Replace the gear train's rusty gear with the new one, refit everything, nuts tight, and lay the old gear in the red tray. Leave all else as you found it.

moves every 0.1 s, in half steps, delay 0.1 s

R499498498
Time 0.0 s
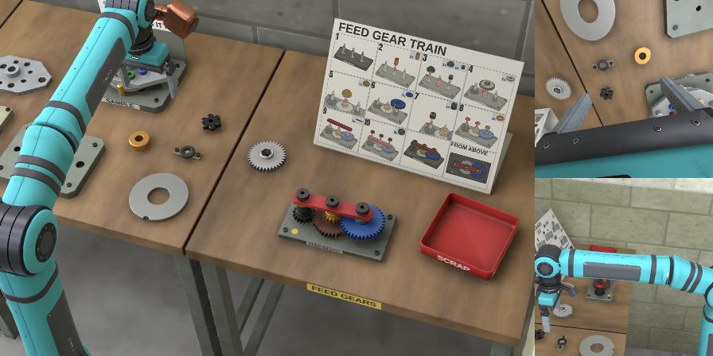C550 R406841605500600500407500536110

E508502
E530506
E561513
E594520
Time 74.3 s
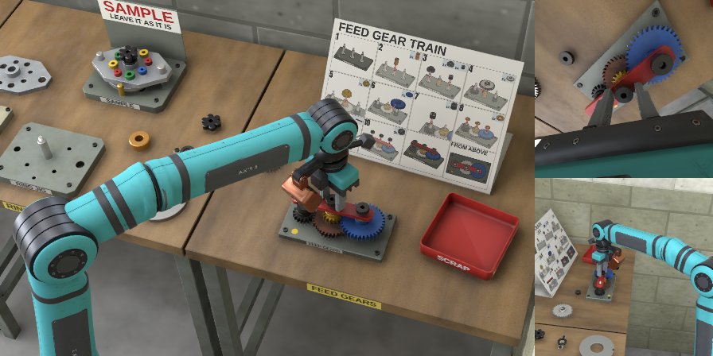C550 R504866539500600500566500425035

hold
hold
R497496500500492500500
R499496499500454500496
R499496499500410500500
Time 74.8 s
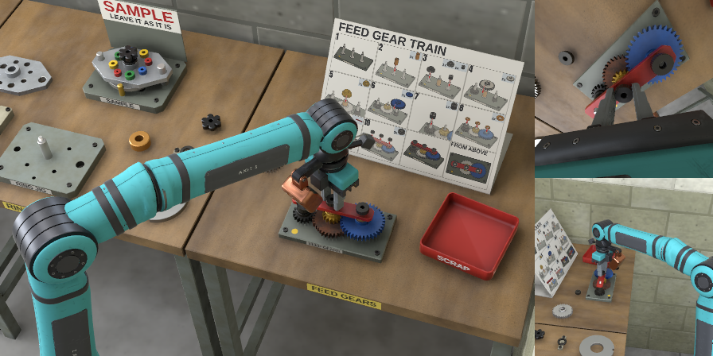C550 R504867539500600500567500426027

R497496500501378499500
R497496500502366499500
R497496499502362499500
R498496498500360500500
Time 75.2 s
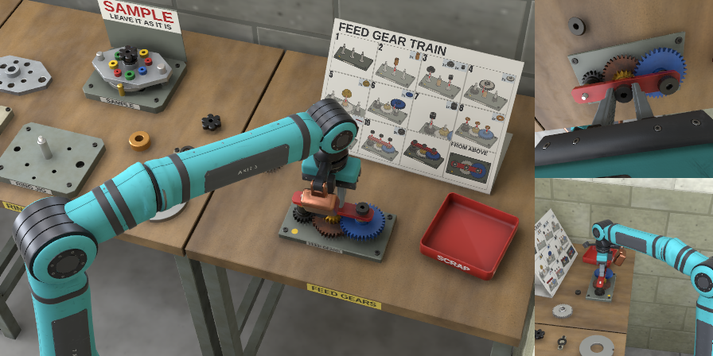C550 R504866539500600500598500479027

R498496498500360500500
R498496500500362500500
R498496499500362500500
R498496499500362500500
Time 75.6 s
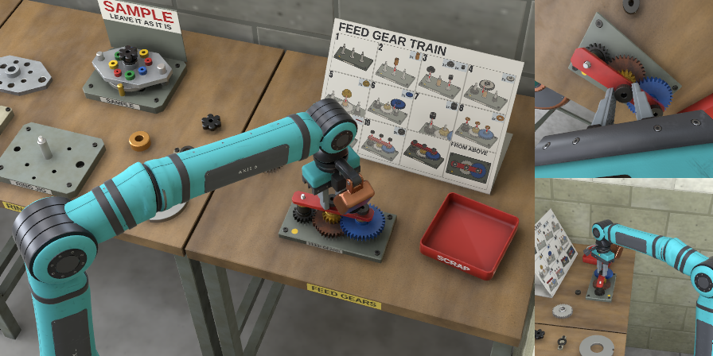C550 R503866539500600500581500559027

R499496499501362499500
R497496499502362499500
R497496499502362499500
R498496500500362500500
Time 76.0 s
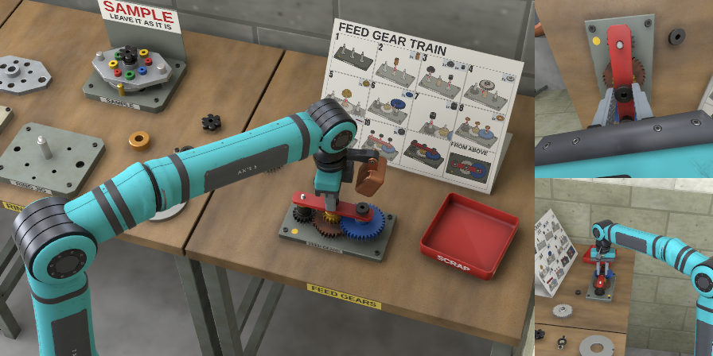C550 R503866539500600500511500599027

R498496500500362500500
R498496499502360501500
R498496499502360501500
R499496499501362501500
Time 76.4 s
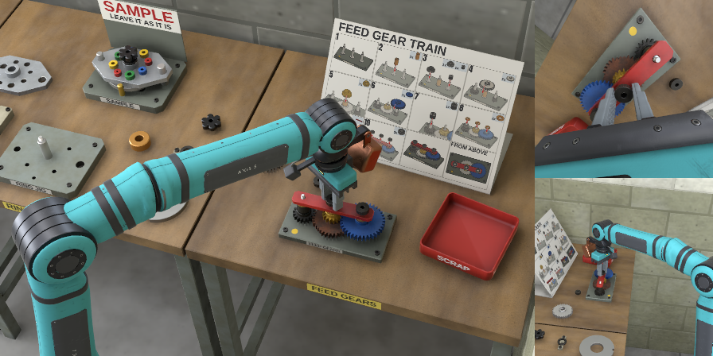C550 R503866538500600500433500575027

R497496500500362500500
R498496501500362500500
R498496500500362500500
R498496500500362502500
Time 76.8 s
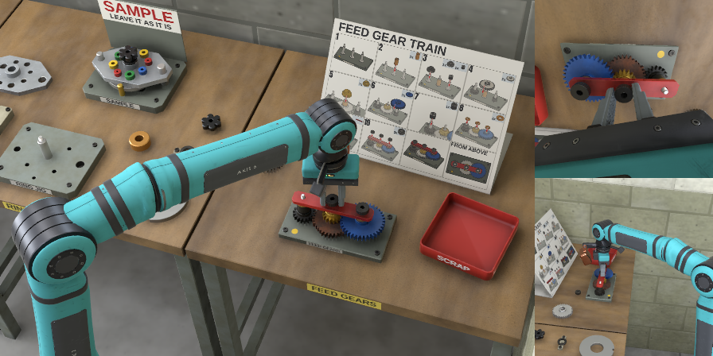C550 R504866538500600500400500500027

R498496500500362500500
R497496501500360500500
R497496500500360500500
R497496500500362500500
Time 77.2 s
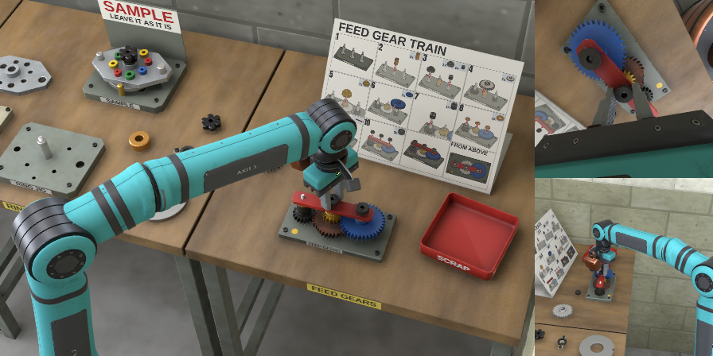C550 R504866538501600500433500426027

R497496499500362500500
R497496499500370500500
R498496500500408500500
R498496500500452500500
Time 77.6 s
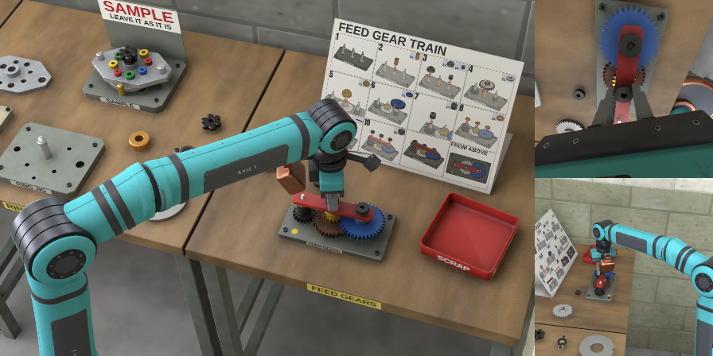C550 R504866539500600500509500400027

hold
hold
hold
R496496499500500500510
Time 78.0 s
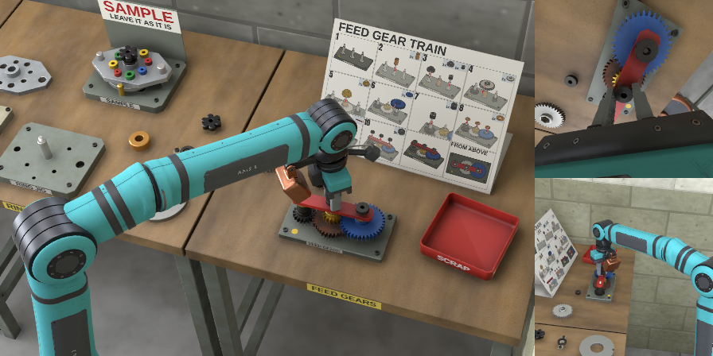C550 R504866539500600500530500405027

R496496499500500500508
hold
hold
R498498499500508500500
R498498499500546500500
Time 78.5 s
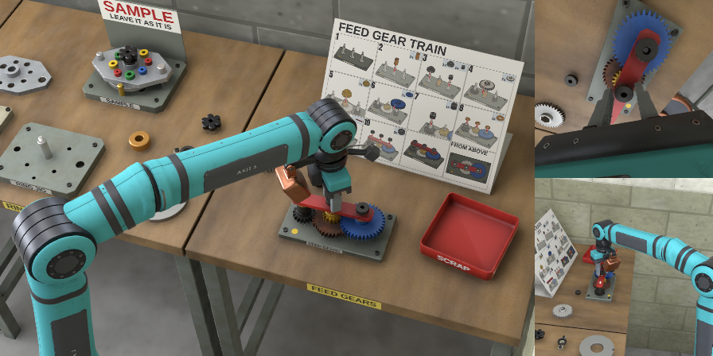C550 R503866539500600500530500405035

R498498499500592500500
R498498500500624500500
R498496498500636500500
R498496498500638500500
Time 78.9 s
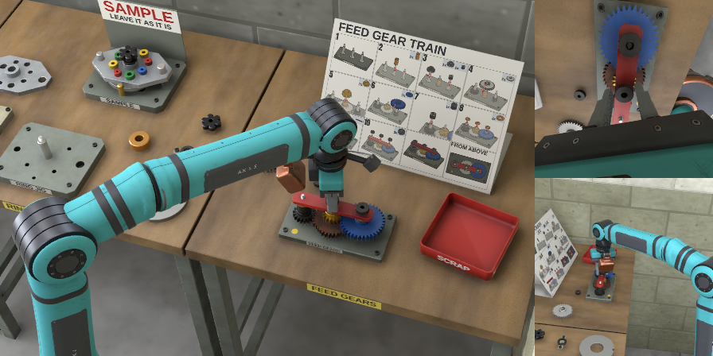C550 R504866539500600500487500401035

R497496499500638500500
R497498499500638500500
R497498500500638500500
R497498498501638498500
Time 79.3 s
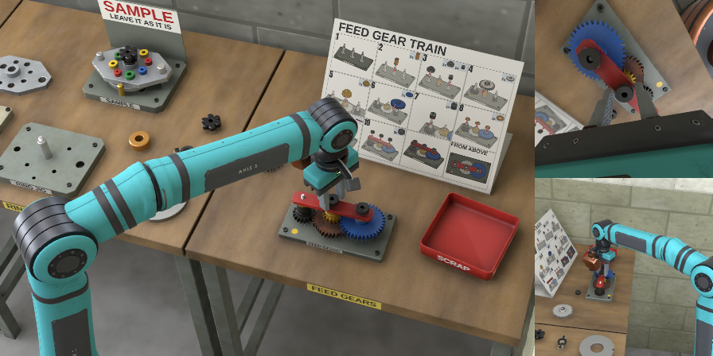C550 R504866539500600500418500443035

R496496498501638498500
R496496497500638498500
R498496500500638500500
R498498499500638500500
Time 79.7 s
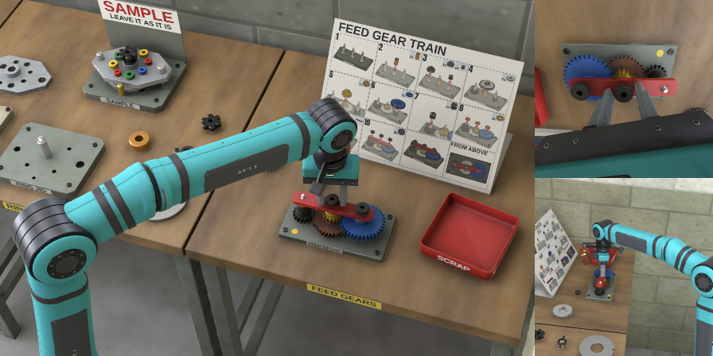C550 R503866539500600500403500523035

R497498499500638500500
R497498500500638500500
R497496500500640500500
R498496499498640499500
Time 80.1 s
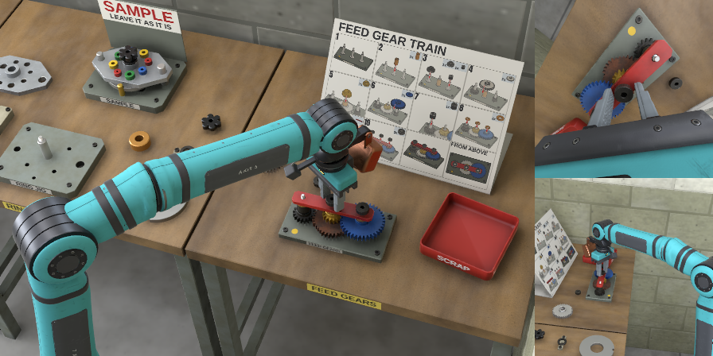C550 R504866539499600500452500588035

R498496499498638499500
R498498498500638498500
R498498498500638498500
R497498499500638500500
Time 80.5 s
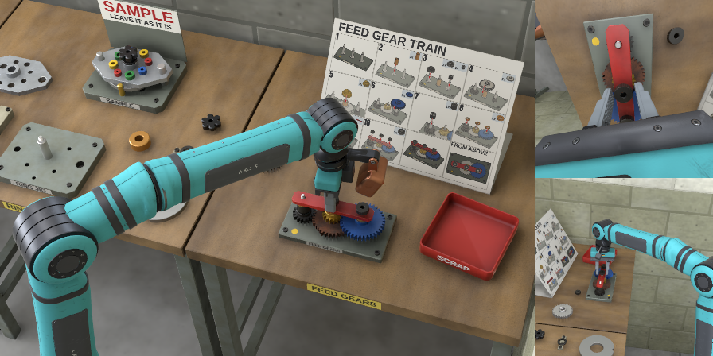C550 R504866539500600500533500594035

R497496499500638500500
R497498500500638500500
R497496498500638500500
R498496499500638500500
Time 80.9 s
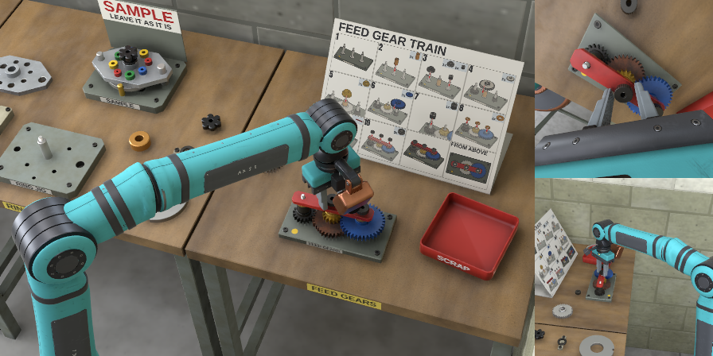C550 R504866539500600500592500539035

R498496500500638500500
R498498500500638502500
R498498499500632502500
R497498499500592500500
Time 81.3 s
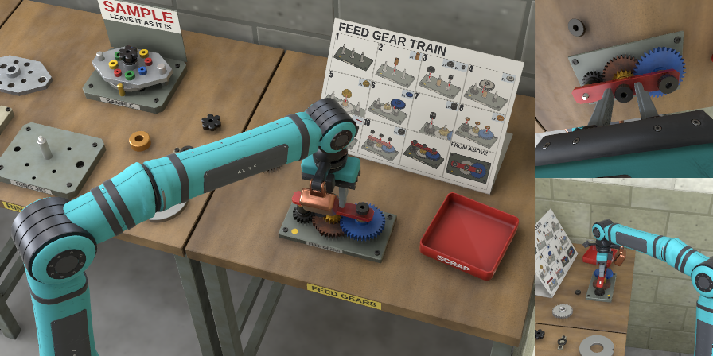C550 R504866539500600500591500458035

R497498500500548500500
hold
R499496499500502500489
R498496499500500500500
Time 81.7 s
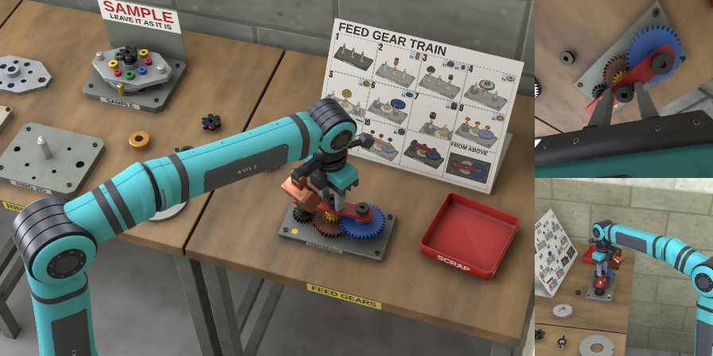C550 R503866539500600500566500425035

hold
hold
hold
hold
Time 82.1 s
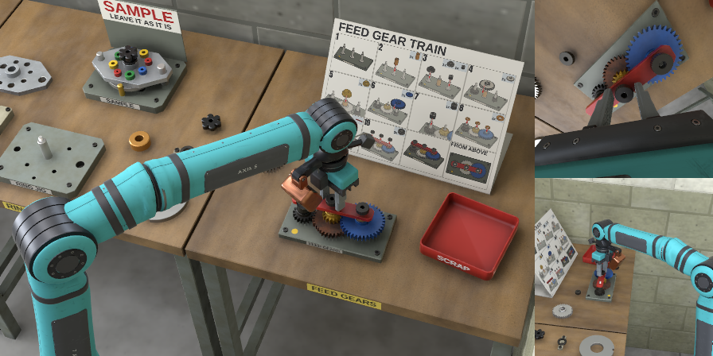C550 R504866539500600500566500425033

R496498499500492500500
R496498499500452500500
R496498499500408500495
R496498499500376500500
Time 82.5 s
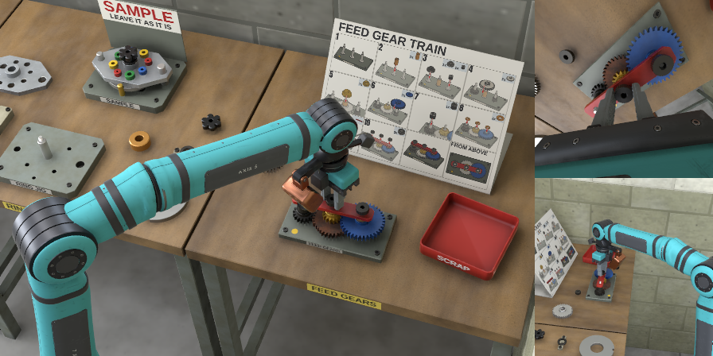C550 R504866539500600500572500430027

R496498498500364500500
R497498499500362500500
R498498498500360500500
R498498498500360500500
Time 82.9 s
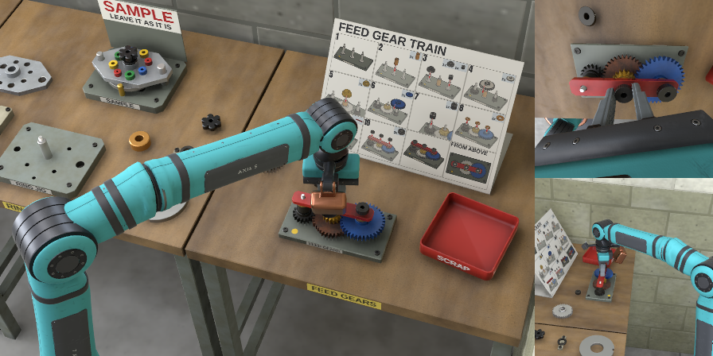C550 R504866539500600500600500500027

R498496498500362500500
R498496499500362500500
R498496499501362498500
R499496499501362499500
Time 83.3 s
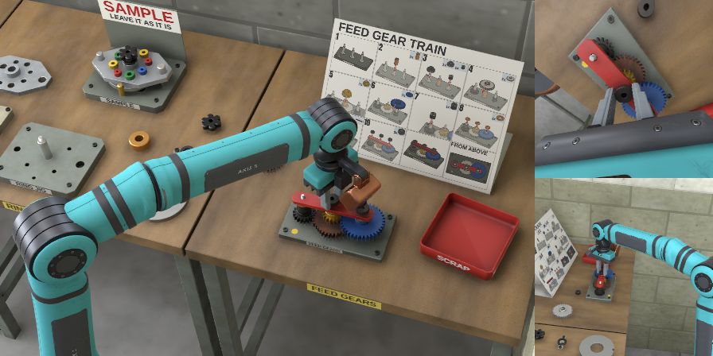C550 R503866539500600500567501574027

R499496498502362499500
R497496499502362499500
R498496500502360500500
R498496500502360500500
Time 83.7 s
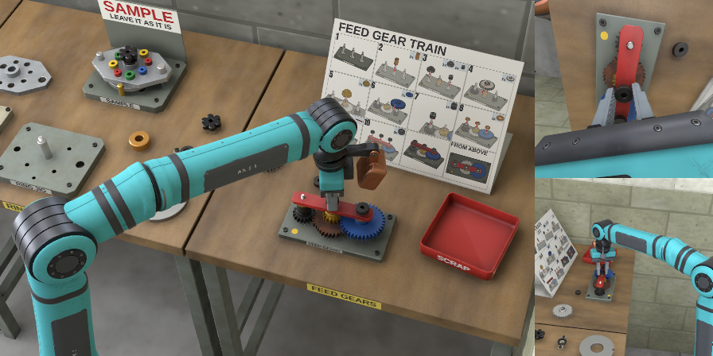C550 R503866538500600500490500599027

R498496499502362501500
R500496500502362501500
R499496501501362499500
R498496501502362499500
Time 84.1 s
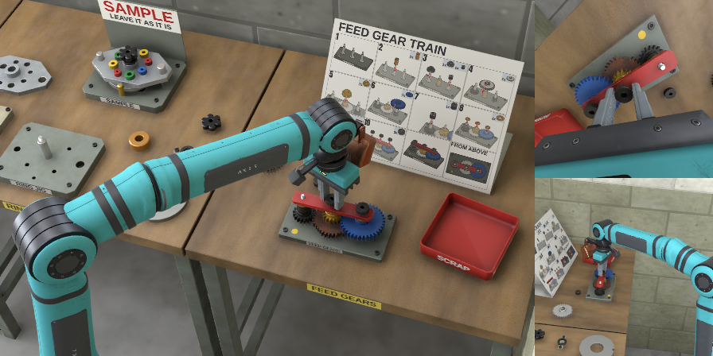C550 R503866538500600500419500559027

R497496499502362499500
R498496498500362502500
R498496498500360500500
R498496500500360500500
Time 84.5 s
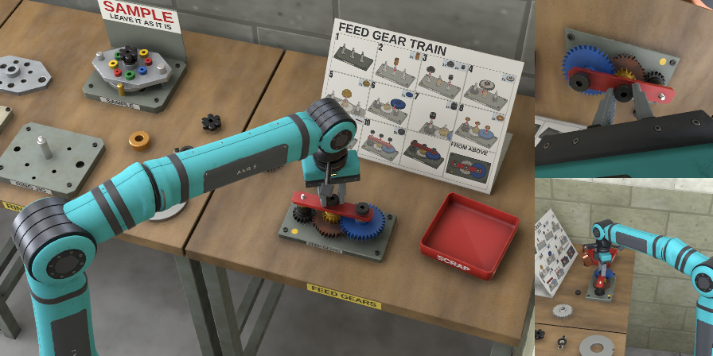C550 R504866539500600500402500480027

R498496499500362500500
R498496499500362500500
R499496499500362500500
R497496499500362500500
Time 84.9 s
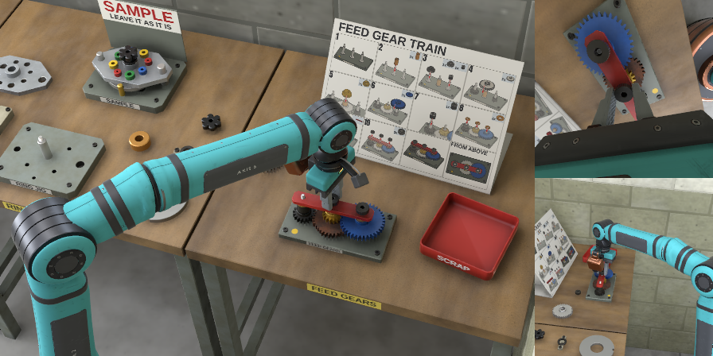C550 R503866539500600500450500414027

R497496499500370500500
R498496500500408500500
R498496500500452500500
hold
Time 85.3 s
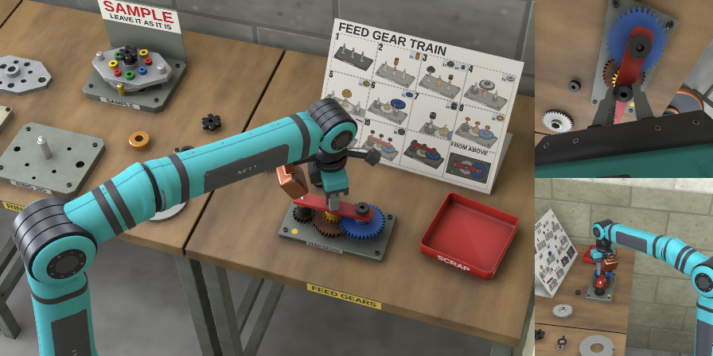C550 R503866538500600500523500403027

hold
hold
R498496499501500498510
R498498499501500498508
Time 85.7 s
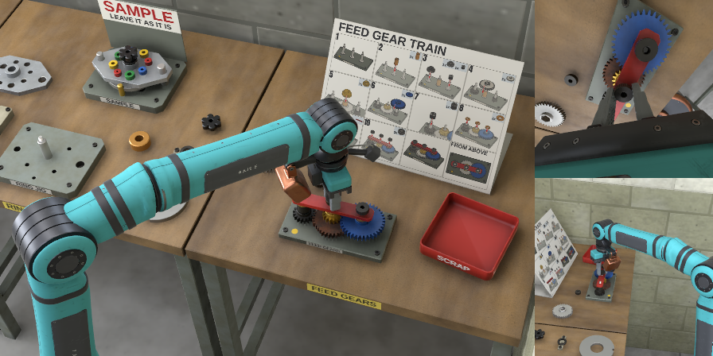C550 R503866538500600500530500405027

R498498499
hold
R498498499500508500500
R498496499500548500500
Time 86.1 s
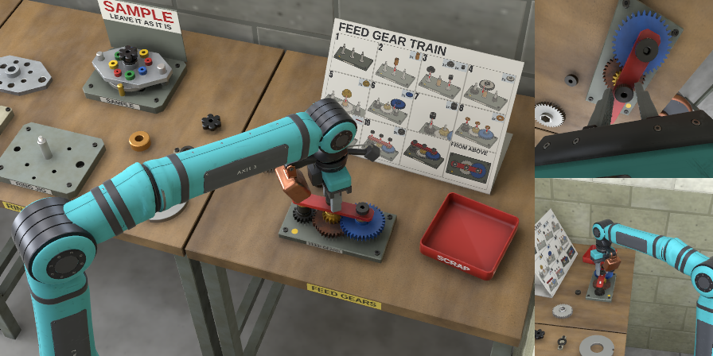C550 R504866539500600500530500405035

R498496499500592500500
R498496500500622500500
R496498498500634500500
R498498498500636500500
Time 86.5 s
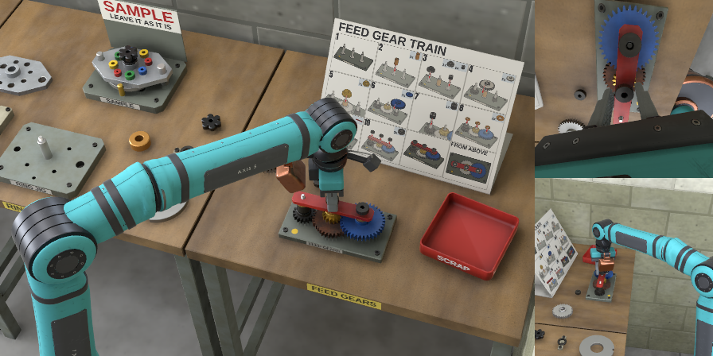C550 R504866539500600500487500401035

R497498499500638500500
R497496499500638500500
R497498500500638500500
R497496498500638500500
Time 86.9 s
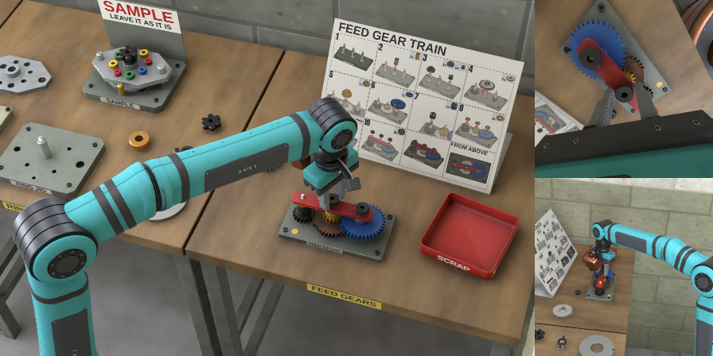C550 R504866539500600500418500442035

R498498499500638500500
R498496498500638498500
R498498498500636498500
R496496499500636498500
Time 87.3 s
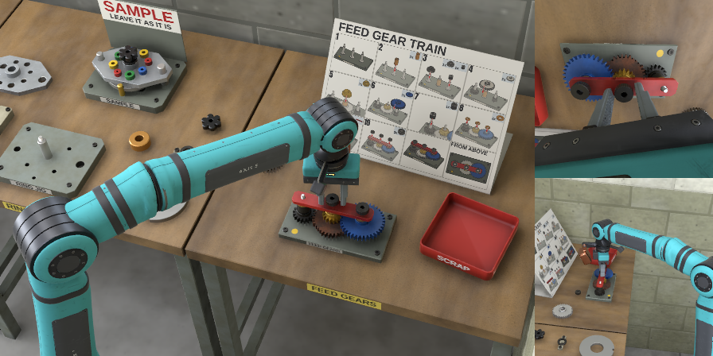C550 R504866539499600500402500522035

R497498499500638500500
R497496500500638500500
R499498499501638499500
R497496498501636498500
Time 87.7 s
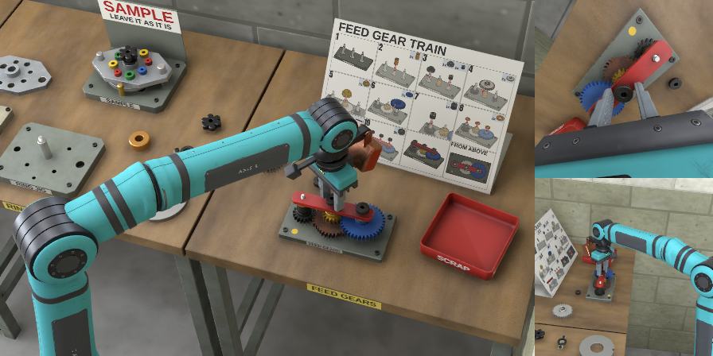C550 R504866539499600500450500587035

R496496499500638500500
R498496500500638500500
R498498500498638500500
R497498499498636501500
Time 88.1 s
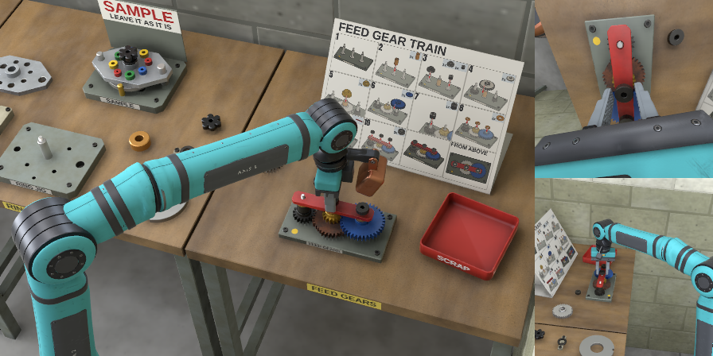C550 R504866539500600501531499595035

R497498499500636500500
R497498500500638500500
R497496500500630500500
R498496499500592500500
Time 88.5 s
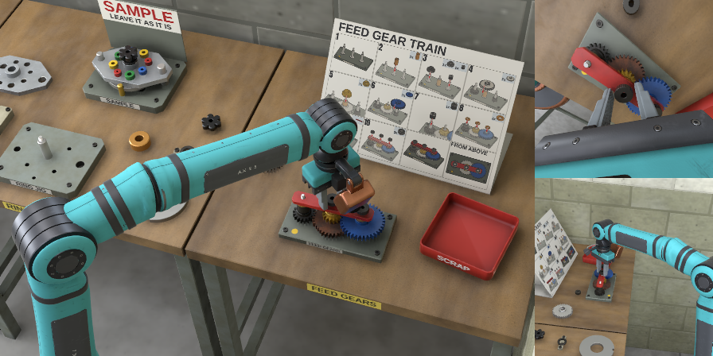C550 R504866539500600500591500542035

hold
hold
R498498498500502500489
hold
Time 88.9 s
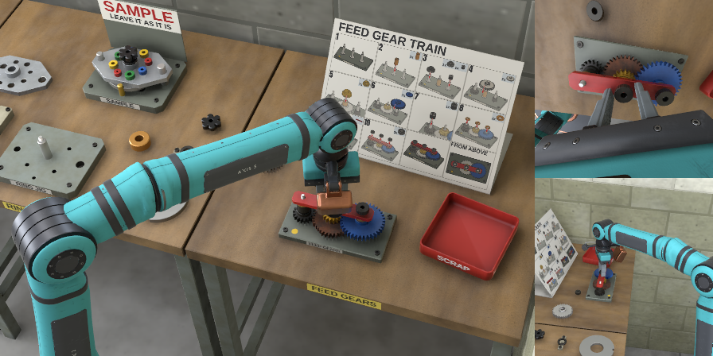C550 R504866539500600500600500502035

hold
hold
R498498500500492500500
R498498500500454500495
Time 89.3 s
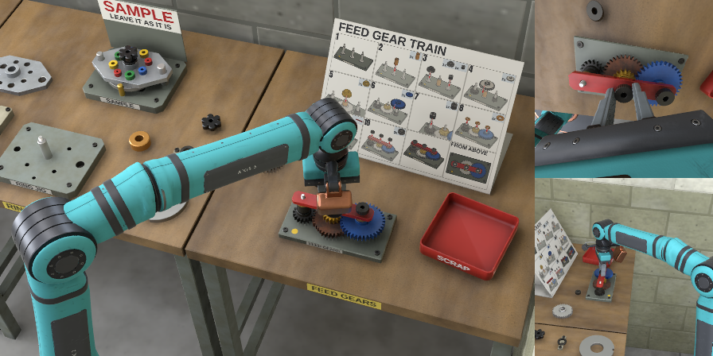C550 R504866539500600500600500502027

R498498500500410500500
R498496500500378500500
R498496499500366500500
R498496499500362500500
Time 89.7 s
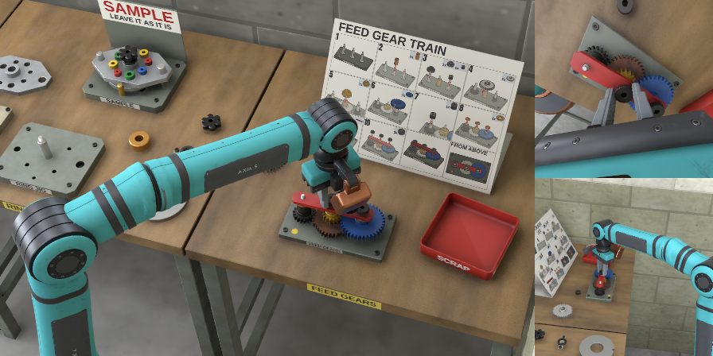C550 R503866539500600500585500552027

R498496499501362498500
R499496498502362499500
R497496499502362499500
R498496501502362499500
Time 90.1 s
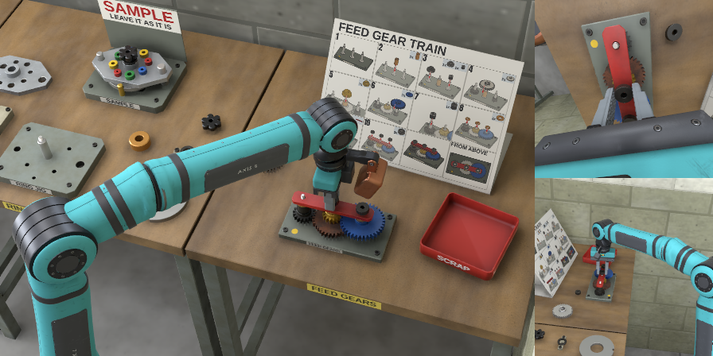C550 R503866539499600500519500598027

R498496500502362500500
R498494500502362500500
R498494499503362499500
R497494501503362499500
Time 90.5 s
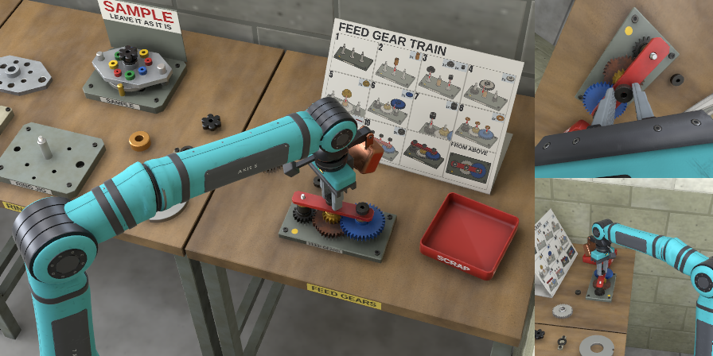C550 R503866538500600499440500580027

R497494500500362500500
R497496500500362500500
R498496501500362500500
R498496500502362502500
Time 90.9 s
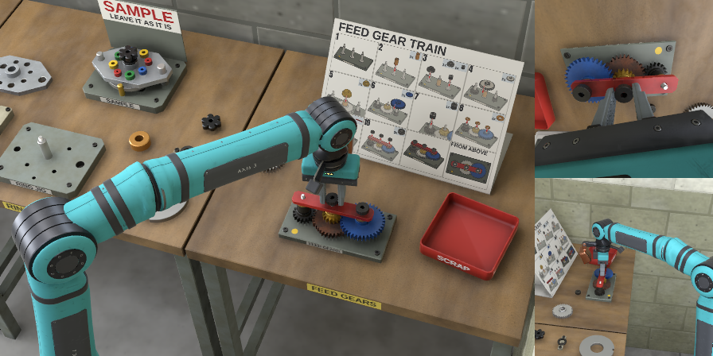C550 R504865538500600500400500509027

R498496500500362500500
R498496500500364500500
R498496499500364500500
R497496500502364501500
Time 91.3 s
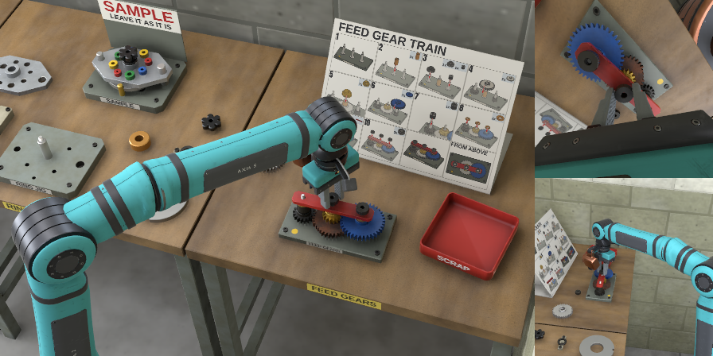C550 R504865539500600500426500433027

R499496499500362500500
R497496499500362500500
R497496499500370500500
R496496498500408500500
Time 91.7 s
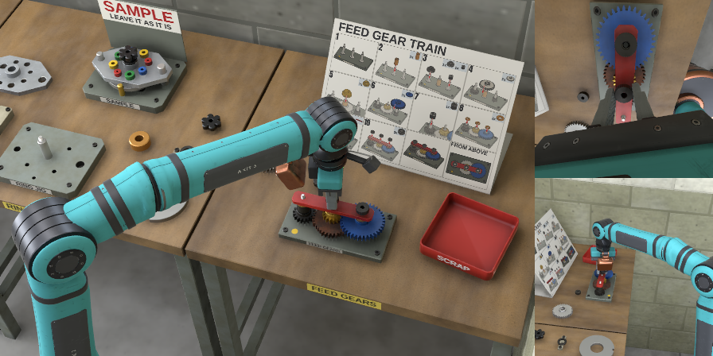C550 R504865539500600500500500400027

hold
hold
hold
R498498499
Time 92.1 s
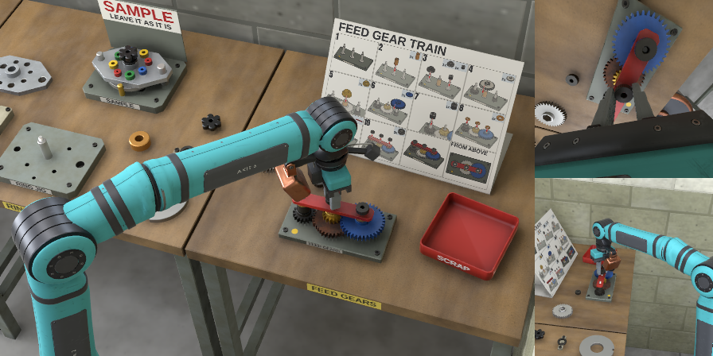C550 R503865539500600500529500404027

R498496499
R498490499
R500484500500502500500
R513474504500522500500
R534470512500546500500
R564476526500578500500
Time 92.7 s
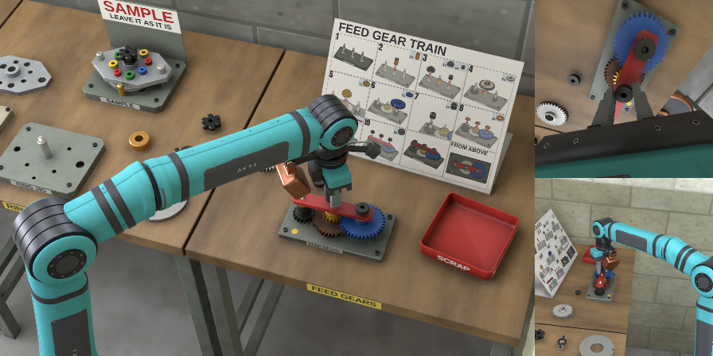C550 R504863539500600500526500403027

R589486535500600500500
R608496543500614500500
R617502546500618500500
R614520544499620498500
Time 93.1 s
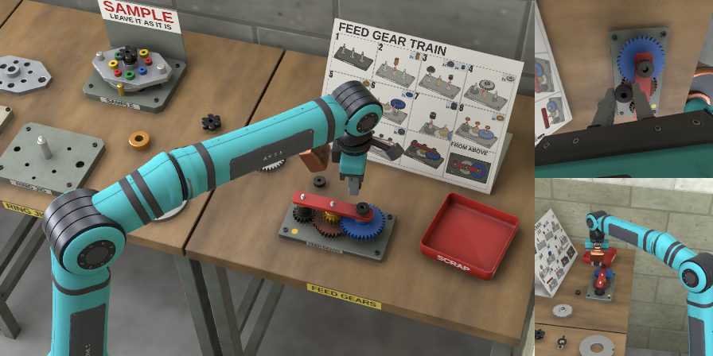C550 R518860544499600500473500404027

R604544540499622498500
R574578530500622497500
R546602518500620497500
R519606507501620498500
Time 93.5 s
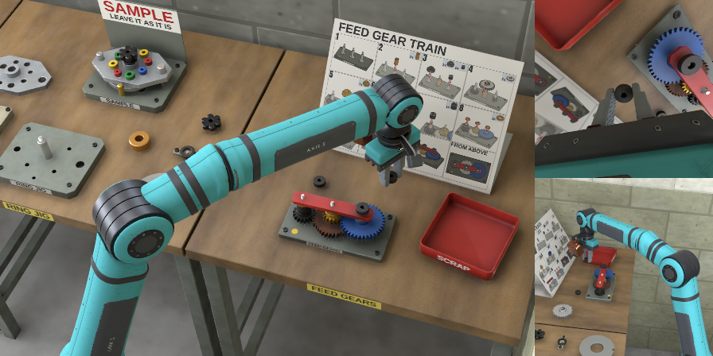C550 R537867552499600500415499447027

R506594502501618498500
R498568498500602498500
R496544498500582498500
R496520499500550500500
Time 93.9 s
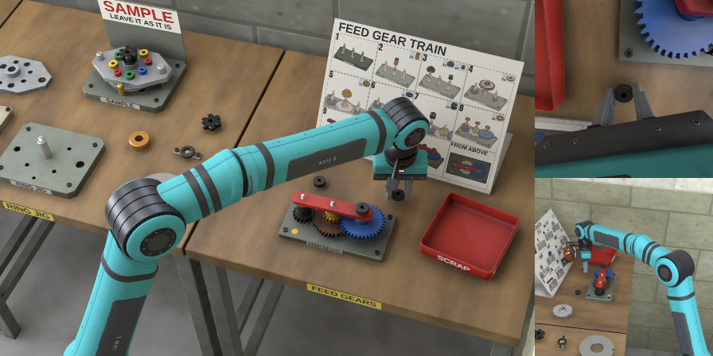C550 R540885553500600500401500514027

hold
hold
hold
hold
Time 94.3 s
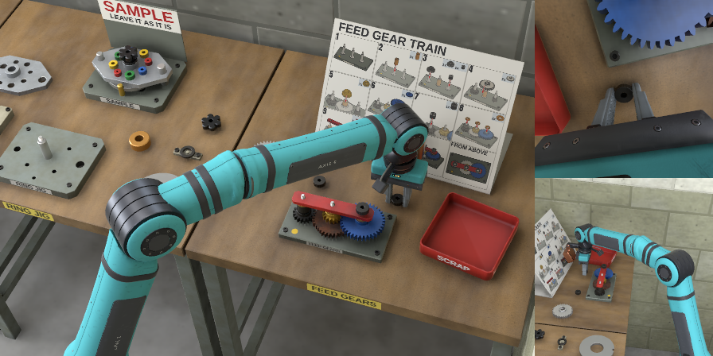C550 R539887553500600500406500535027

R497498499500500500517
hold
R497498499
hold
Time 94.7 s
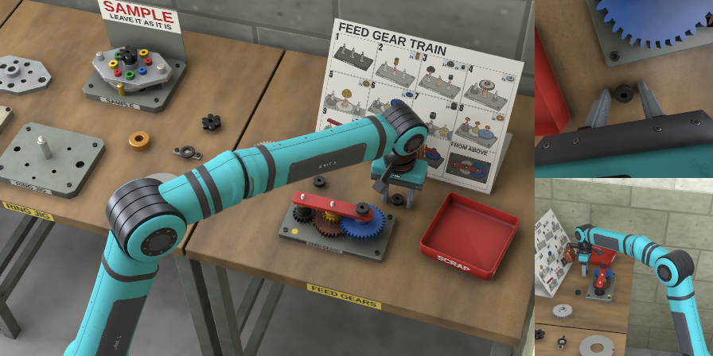C550 R539888553499600500406500535044

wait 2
R497490499499524498500
R497480499499554498500
R497464499500588500500
R497448499502612499500
